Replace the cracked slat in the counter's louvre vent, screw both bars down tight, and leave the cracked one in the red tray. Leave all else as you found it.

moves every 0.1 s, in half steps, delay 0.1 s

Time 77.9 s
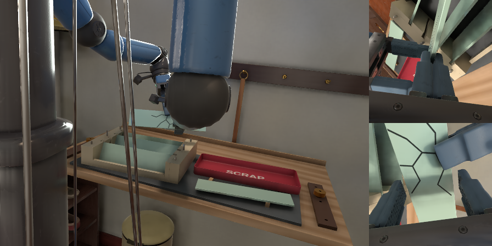C516 R502565481495554584498416554074e507521352 L493561481527582449496554584004e435497445

R500500500500500500460
R500500500500500500460
R500498500500500500460
R500498500500502500490
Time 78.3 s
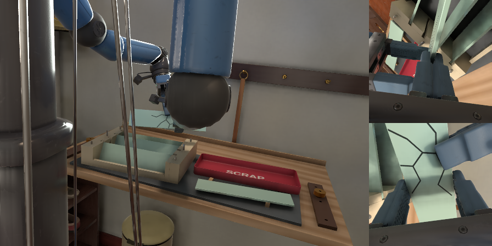C516 R502565481495554584498416554060e507521352 L493561481527582449496554584004e435497445

R500498500500502500490
R500498500500500500490
hold
hold
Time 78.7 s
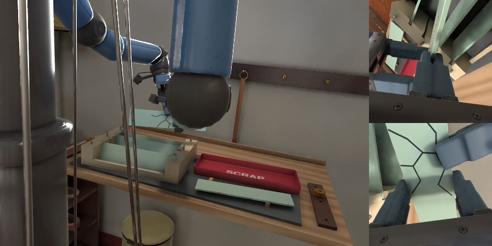C516 R502565481496554584498416554060e507521352 L493561481527582449496554584004e435497445

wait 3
L501500499500500500518
hold
hold
R500500500
hold
hold
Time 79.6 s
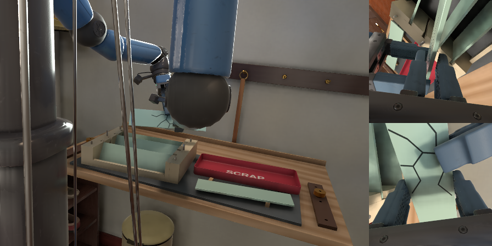C516 R502565481496554584498416554060e507521352 L493561481527582449496554584022e435497445

hold
hold
L499480513
R503500497 L497460525
R524504490490502502500 L499454530
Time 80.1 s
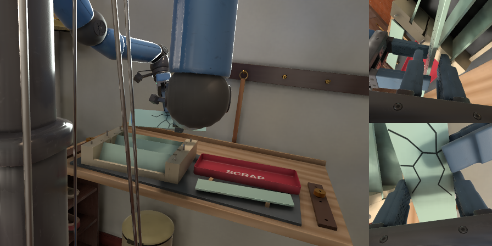C516 R502565481496554584498416554060e507521352 L493557484527582449496554584022e435495447

R548510483479506502500 L500462523
R570516474469510503500 L500476514
R585518468463512503500
R590520465460512503500
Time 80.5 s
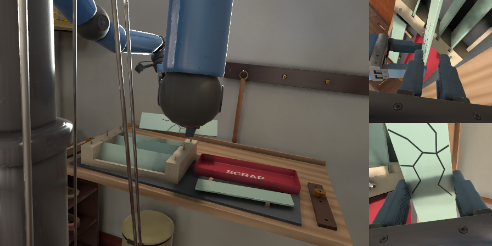C516 R516569475499571571504430571060e504522355 L492552488527582449496554584022e436493450

R592522464459512505500
R594522464459512505500
R593520462458512503500
R592520464458512503500
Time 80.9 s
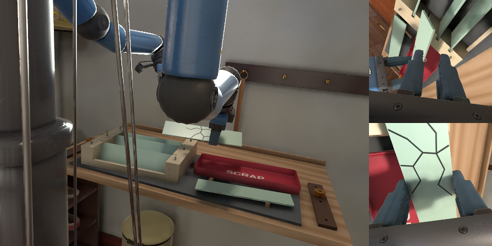C516 R534573468501587549512451586060e504523363 L492552487527582449496554584022e436493450

R590522462458512503500
R592522461458512503500
R590524462460510503500
R582534465463510503500
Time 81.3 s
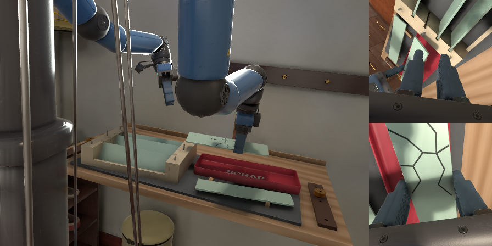C516 R554578460501598520520480596060e511523378 L493552488527582449496554584022e436493450

R569544470467510502500
R544546481479506499500
R520542491490502499500
R506526497
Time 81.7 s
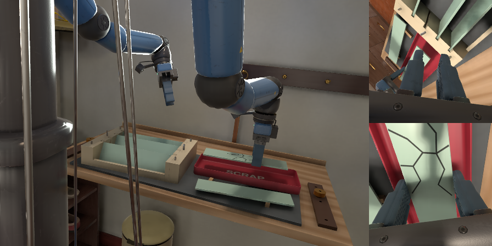C516 R567589455500600500526500597060e520520390 L493552488527582449496554584022e436493450

hold
R499498499
hold
R500500500
